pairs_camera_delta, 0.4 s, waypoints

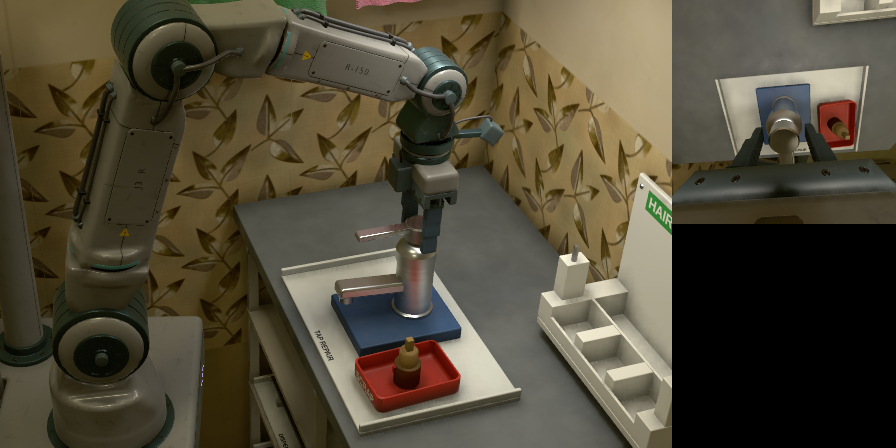R 112 9 1506, -3 82 57, 33 55 -77, 56. Camera 1853, 3 -83 -56

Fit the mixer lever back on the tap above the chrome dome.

position x=+0 y=-5 z=-4 rotation rx=+0.0 ry=-0.1 rz=+0.1
